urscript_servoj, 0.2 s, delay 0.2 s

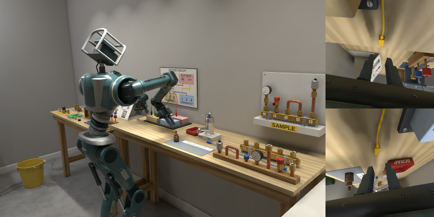R joints 100 12 -129 97 -98 93 -16, 446 -187 64, 14 -67 -73, 98 18 2, 26. L joints 98 28 -129 96 -111 91 -32, 490 288 63, 16 68 -72, -97 24 1, 26. Torso joints 431. Base. Camera -826 -1535 594, 64 73 -22, 74 -67 -4
servoj([1.7490, 0.2127, -2.2558, 1.7002, -1.7128, 1.6198, -0.2748]) # right
rq_move(195) # right
servoj([1.7151, 0.4831, -2.2486, 1.6714, -1.9447, 1.5924, -0.5567]) # left
rq_move(195) # left
set_torso([0.431])
set_base([0.000, 0.000, 0.0000])

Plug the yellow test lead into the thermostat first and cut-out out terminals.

servoj([1.6972, 0.1925, -2.2719, 1.6503, -1.7294, 1.5974, -0.2716]) # right
servoj([1.6351, 0.5052, -2.2044, 1.6380, -2.0096, 1.5739, -0.5825]) # left
set_torso([0.430])
